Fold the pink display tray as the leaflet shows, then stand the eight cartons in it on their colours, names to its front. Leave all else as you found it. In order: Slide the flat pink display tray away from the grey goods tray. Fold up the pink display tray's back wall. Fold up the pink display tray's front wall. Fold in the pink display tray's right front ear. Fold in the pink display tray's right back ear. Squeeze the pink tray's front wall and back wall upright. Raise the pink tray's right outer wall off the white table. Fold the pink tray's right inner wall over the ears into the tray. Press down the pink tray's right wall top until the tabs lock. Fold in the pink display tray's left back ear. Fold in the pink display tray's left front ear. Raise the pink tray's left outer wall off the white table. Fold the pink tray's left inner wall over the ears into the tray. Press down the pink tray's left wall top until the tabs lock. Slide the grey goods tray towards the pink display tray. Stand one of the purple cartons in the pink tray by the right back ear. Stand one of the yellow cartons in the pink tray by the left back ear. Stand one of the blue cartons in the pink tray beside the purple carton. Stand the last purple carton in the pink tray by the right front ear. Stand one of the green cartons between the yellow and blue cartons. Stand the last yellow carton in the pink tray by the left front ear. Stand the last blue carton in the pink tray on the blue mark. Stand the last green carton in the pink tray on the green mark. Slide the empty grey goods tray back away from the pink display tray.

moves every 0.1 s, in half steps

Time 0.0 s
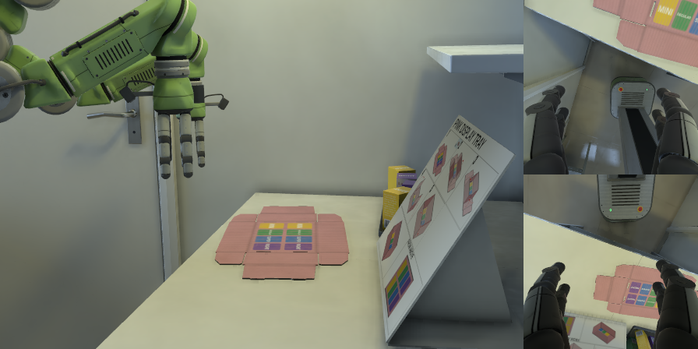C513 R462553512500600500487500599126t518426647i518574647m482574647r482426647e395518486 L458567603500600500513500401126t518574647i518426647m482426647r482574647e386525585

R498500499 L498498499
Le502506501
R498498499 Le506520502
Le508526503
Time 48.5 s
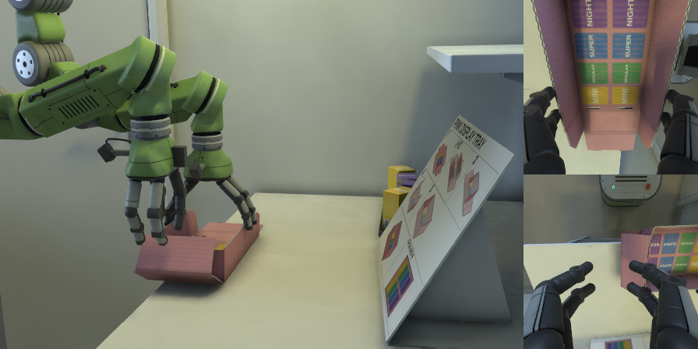C513 R459573478501600505522495597051t518468646i518534646m482533646r482468646e385528493 L474589539500600500403500524126t518583640i518417640m482419641r482583640e407533578

R475524430514498498500t500498500 Lt500493503r500486506
R479550450510500498500r500496501
R488568474t500499500 Lr500489504
R494576494i500501500 Li500507503m500508504
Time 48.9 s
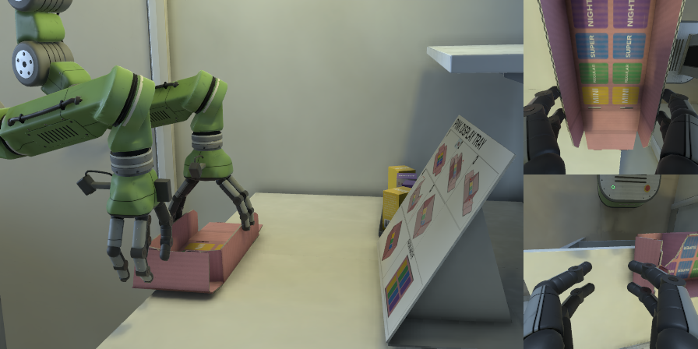C513 R455585467502599513521486597051t518466646i518533646m482533646r482466647e383531488 L474588539500600501403500524126t518577643i518423643m482424643r482577643e407533578

R498564506m500501500
R498546506 Lm500508503
R498524504500500498500 Lr500492503
hold
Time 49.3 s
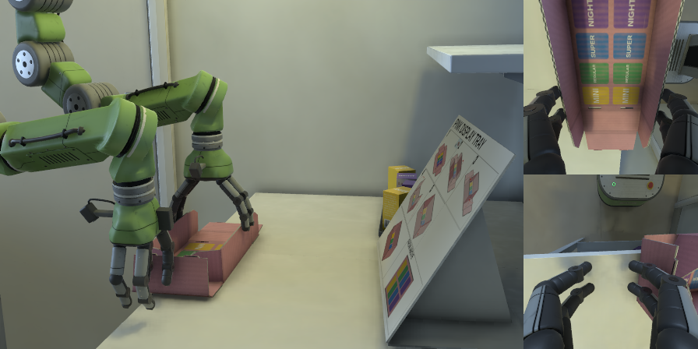C513 R455593468503599513521486597052t518466646i518534646m482534646r482466647e382535489 L474589538501600500403500524126t518576643i518424643m482426644r482576643e407533578

hold
R498498500 Lt500502499i500500501m500501500r500497501
Lt500504499i500499500m500499500r500501500
Lt500506498i500496499m500497499r500504499
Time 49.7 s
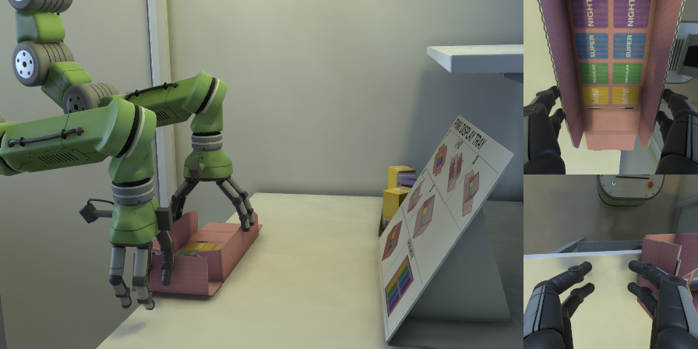C513 R455593468503599513521486597052t518466646i518534646m482534646r482466647e382535489 L473589539500600501403500524126t518579642i518422643m482423643r482578643e407533578

Lt500493504i500507504m500506504r500493504
Li500510505m500508505r500490506
Li500512505m500510505r500487506
Lt500493503i500512504m500510504r500488505
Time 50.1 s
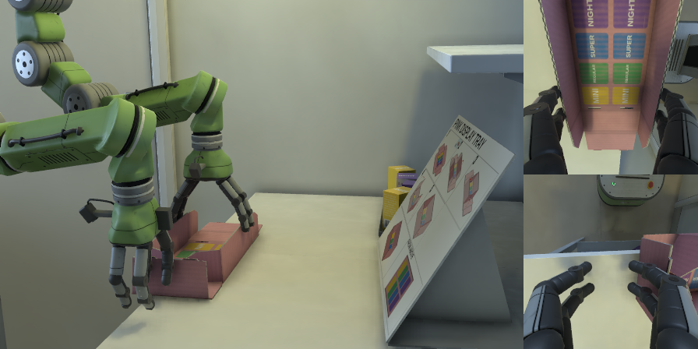C513 R455593468503599513521486597052t518466646i518534646m482534646r482466647e382535489 L473589539500600501403500524126t518575645i518424645m482425645r482576645e407533578

L498498502t500494502i500512504m500510503r500488504
Li500512504m500511503
Lt500493502i500513504m500511503r500488504
L498502500r500487504
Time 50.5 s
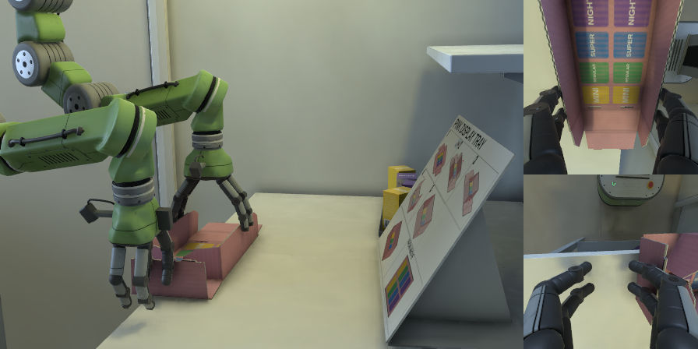C513 R455593468503599513521486597052t518466646i518534646m482534646r482466647e382535489 L474588539500600500403500524126t518573646i518425645m482426646r482574646e407532578

Lt500493502i500514504m500511503
Lt500492503i500514505m500511504r500486504
R500498502 L498504500i500515505m500512504r500486504
R500498504 L498510500t500492503r500485504
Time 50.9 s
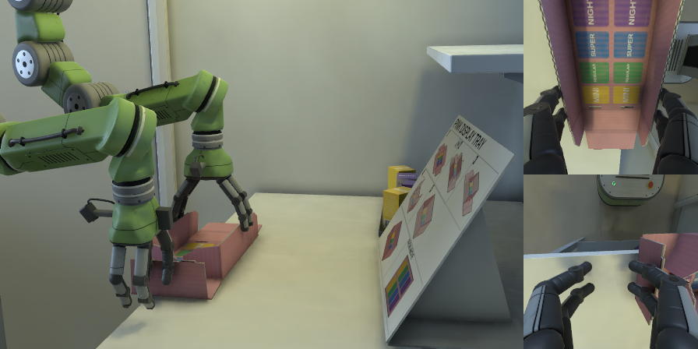C513 R455593468503599513521486597052t518466646i518534646m482534646r482466647e382535489 L474588539500600500403500524126t518573646i518426646m482427646r482574646e408532578

R500498504 Lt500491503i500516505m500513504
L498510500500500500500r500484505
Lt500490503i500517505r500483505
Lt500489503m500513504r500482505
Lt501488503i500517505m500514504
Li500518505r500481505
Lt501487503r500480505
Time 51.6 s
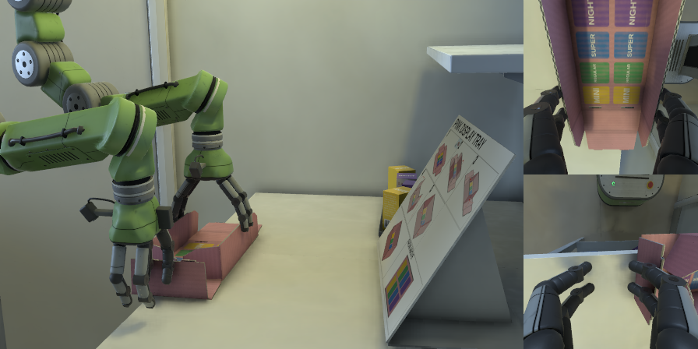C513 R455593468503599513521486597052t518466646i518534646m482534646r482466647e382535489 L474588539500600500403500524126t519573646i518427646m482427646r482574645e408533578

R500498500 Li500519505m500515504
Lt500487504r500479505
Lt500487504i500520505
R500500500 Lt500486504m500515504r500478505
Lt500485504i500520505
R500494500 Lm500515504r500477506
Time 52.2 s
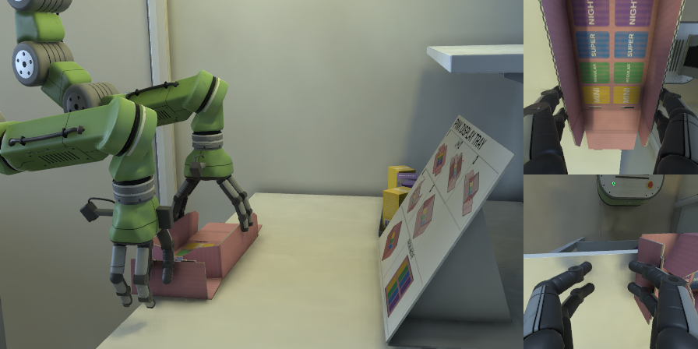C513 R455593468503599513521486597052t518466646i518534646m482534646r482466647e382535489 L474588539501600500403501524126t518573646i518427646m482428646r482574645e408533578

R500476500 Li500521505m500516504
R502458502 Lt500484504r500476506
R506448514504500500500
R512454530508500498500 Li500522505r500475506
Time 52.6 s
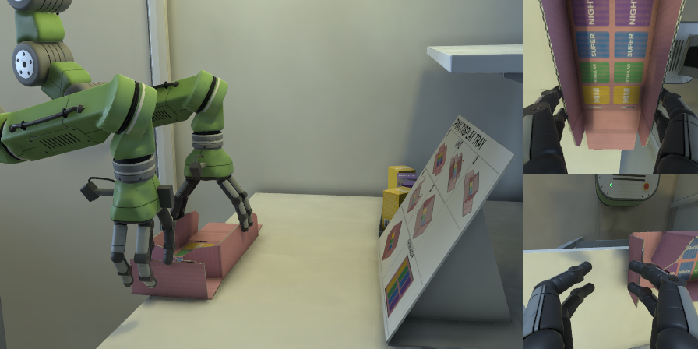C513 R456584470504599515521485596052t518466646i518534646m482534646r482466647e383533489 L474588539500600500403500524126t518573646i518427646m482428646r482573646e408533578

R519482548510500498500 Lt500483505i500522506
R521516556510500498500 Lm500517504r500474506
R515544538 Lt500483505i500523506
R506558514 Lt500482504r500474506
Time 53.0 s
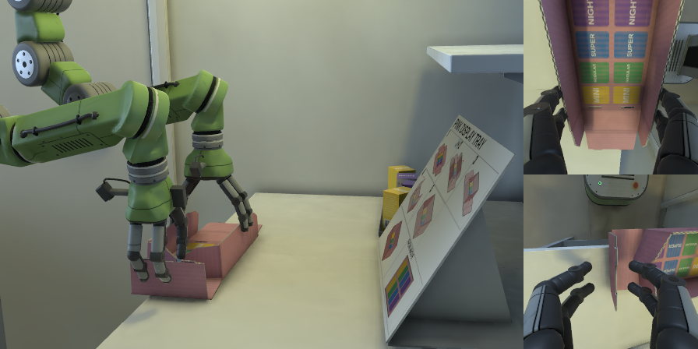C513 R460589479504598520521480596052t518466646i518534646m482534646r482466647e384534490 L474588539500600500403500524126t518572646i518427646m482428646r482573646e408532578

R502556502 Li500524506r500473506
R500544500
R500524500 Li500525506m500518505r500473506
R500508500500500500500 Lt500482505r500472506
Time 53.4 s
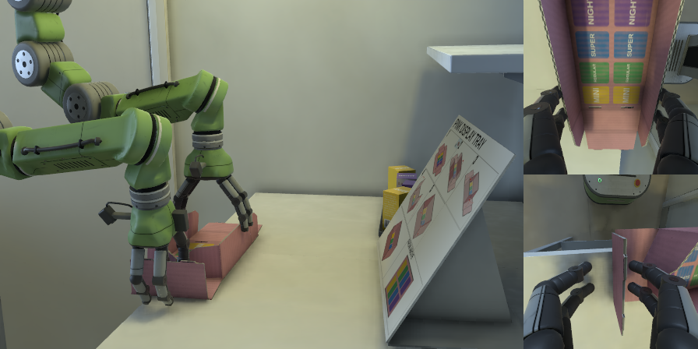C513 R460597479505598520521479596052t518466646i518534646m482534646r482466647e384537491 L474588539500600500403500524126t518572646i518427646m482428646r482573646e408532578

hold
Li500526506m500519505
R500498504 Lr500472506
R502500516 Lt501482504i500527506r500471506
R507502530
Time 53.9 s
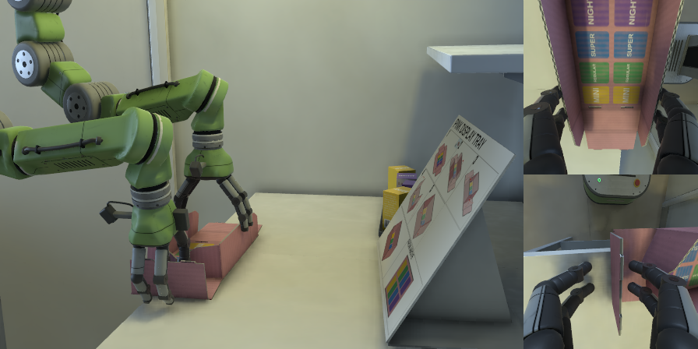C513 R460597481505598520521479596052t518466646i518534646m482534646r482466647e384537491 L474588539500600500403500524126t518572646i518427646m482428646r482572646e408532578

R507502534 Li500528506m500520505
R506500530 Lr500471506
R504504524i500508501 Lr500470506
Ri500514502 Li500529506
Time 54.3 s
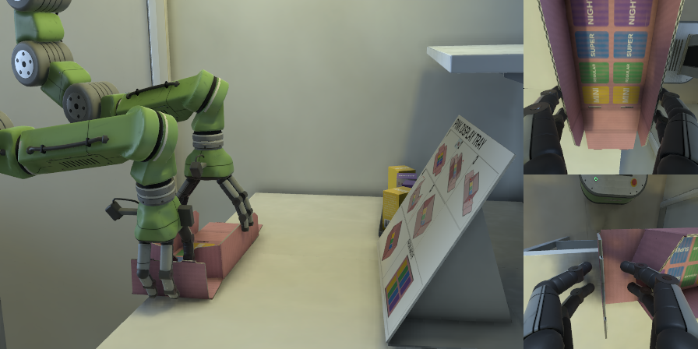C513 R461596485505598521520478596039t518466646i518521645m482533646r482466647e384537492 L474588539500600500403500523126t519572646i518427646m482427646r482572646e408532578

Ri500518502 Li500530506m500521505
Ri500521502
Ri500524502m500502501 Lm500522506r500469506
Ri500526502 Li500531506
Ri500528501m500502500
Ri500529500m500502500 Li500532506m500523505r500468506
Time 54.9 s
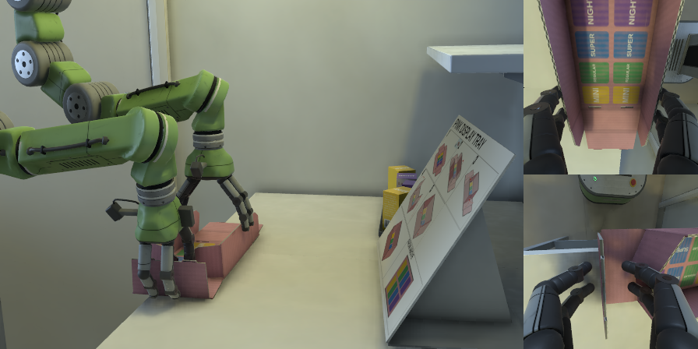C513 R462597485505597522520478595043t518466646i518524646m482534647r482466647e384538492 L474588539500600501403500523126t518572646i518427646m482427646r482572646e408532578

Ri500530500m500500499
Ri500531499 Li500533506
Ri500532499m500499500 Lm500524505
Ri500532498 Lt501486505i500529507m500520506r500471507
Ri500533498 Lt501491504i500524507m500515505r500477507
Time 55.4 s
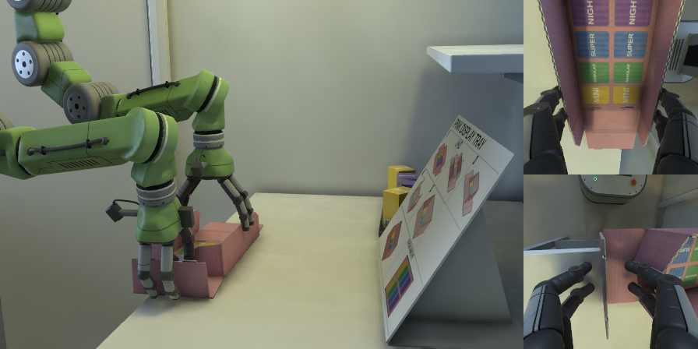C513 R462597485505598522520478595046t518466646i518528647m482534647r482466647e384538492 L474588539500600501403500523126t518572647i518427646m482428646r482572646e408532578

Ri500534497 Lt501493504i500523507m500513505r500478507
Ri500534497 Lt501493503i500522506m500512504r500479506
Ri500532497 Lt501493503i500521506m500512504r500479506
Lt501493503i500520506m500511504r500479506
